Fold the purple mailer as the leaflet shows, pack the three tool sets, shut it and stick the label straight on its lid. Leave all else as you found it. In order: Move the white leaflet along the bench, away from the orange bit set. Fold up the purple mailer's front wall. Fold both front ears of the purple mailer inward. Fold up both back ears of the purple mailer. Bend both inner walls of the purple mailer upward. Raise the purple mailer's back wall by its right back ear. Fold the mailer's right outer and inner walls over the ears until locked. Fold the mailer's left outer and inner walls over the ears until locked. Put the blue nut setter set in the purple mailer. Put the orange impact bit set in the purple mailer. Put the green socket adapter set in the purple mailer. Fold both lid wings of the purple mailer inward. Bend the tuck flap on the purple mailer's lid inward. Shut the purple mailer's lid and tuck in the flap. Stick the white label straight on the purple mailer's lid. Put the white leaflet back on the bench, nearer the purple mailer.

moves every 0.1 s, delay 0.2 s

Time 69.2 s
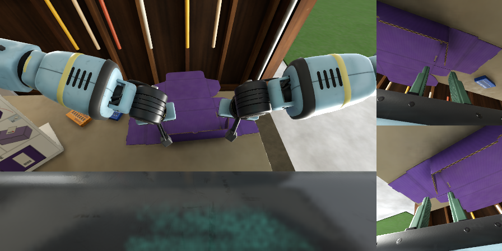C556 R537608337504588546402495518043e606532300 L472607332492588546403505475047e404531305 E500556

R508501495487532518500e517508488 L492502488489465481500
R508502495486533518500e517510488 L493503488489464481500
R507500496487533518500e517509486 L494501489490464481500
R507502496486532518500e517510485 L494503489489465481500
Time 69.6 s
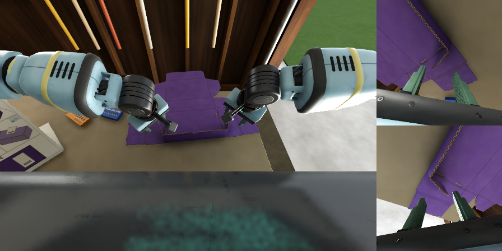C556 R541609335499595530421481558054e612535296 L469608327498595531428520434054e395537301 E500556

R506500497487532518500 L494501490490465481500
R506504498488530516500 L494505491490467481500
R508517500491521511500 L491515494492475486500
R506528503496510506500 L490525497495484491500
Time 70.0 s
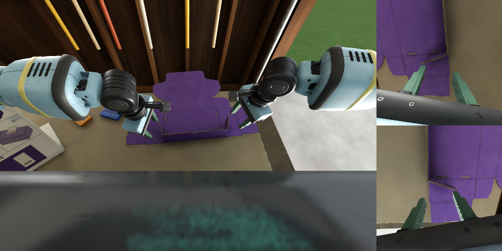C556 R544610333482597513470482594054e620540290 L466609322514598517485519403054e385543295 E500556

R487528501499503502500 L510527502498492496500
R465519499e477508523 L534521506
R452509496e468504529 L550512507e543508532
R451503495e467503527 L551504506
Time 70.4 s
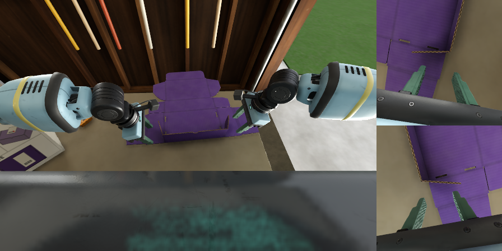C556 R544619333473596509492488599054e621546288 L465617321524596515515511402054e380550290 E500556

R467499496500500500500 L534499504
L512500501
hold
hold
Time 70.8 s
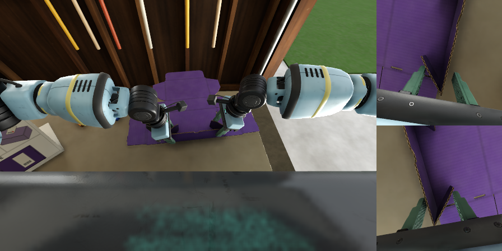C556 R526622331474596509492488599054e609547298 L484620323524596514515511402054e396553301 E500556

R497501496500500500460 L504501497500501500460
R495501492500500500460 L507501493500501500460
R494501488500499500461 L509501490500500500461
R494501488 L508501489
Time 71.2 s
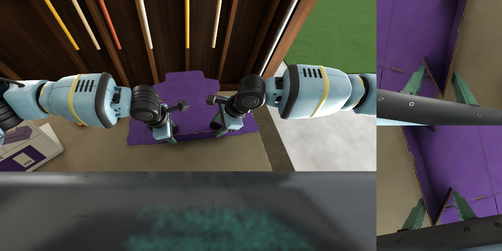C556 R526622330473596509492488599048e609547298 L485620323524596515515511402048e397553301 E500556

R496501492 L505501493
R497500497499500501497
L503500499500501499497
R497500500500500501497 L503500499500501499497
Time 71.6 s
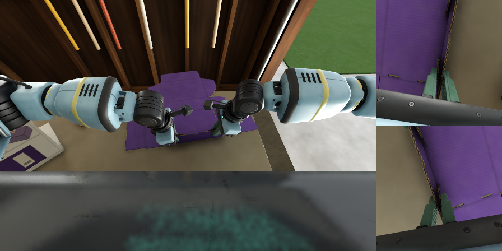C556 R524622326474596509491488599011e609548299 L487621320523596515515512402011e399554302 E500556

L503500499500501499497
L503500499499502499497
hold
hold
